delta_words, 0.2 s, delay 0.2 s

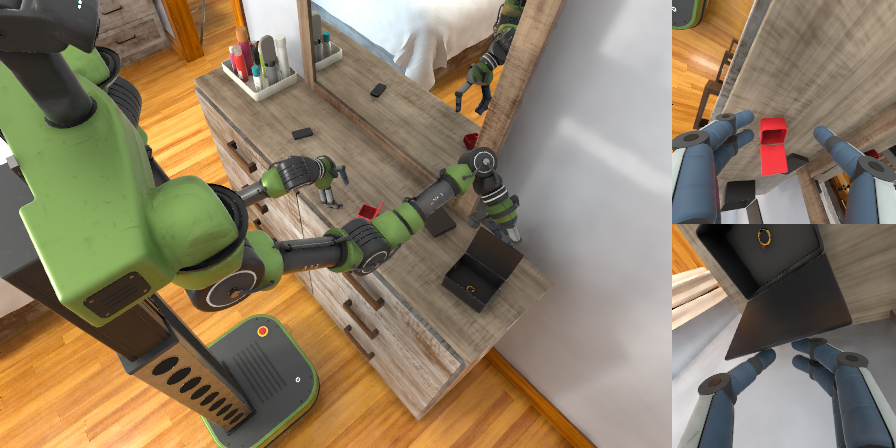R 427 934 576, 39 92 -11, -32 24 92, 17, tips 0 -18 146, 12 17 146, -12 16 147. L -9 997 782, 41 91 8, 35 -24 91, 65, tips 0 42 145, 12 -40 147, -12 -40 147. Camera 2055, -2 83 56, 100 2 0

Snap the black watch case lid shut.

R left 47 up 3 near 46 tipaway 0 close 1t500500499i500500500m500500500 L right 0 tipaway 0 open 1t500501500i500500500m500500500
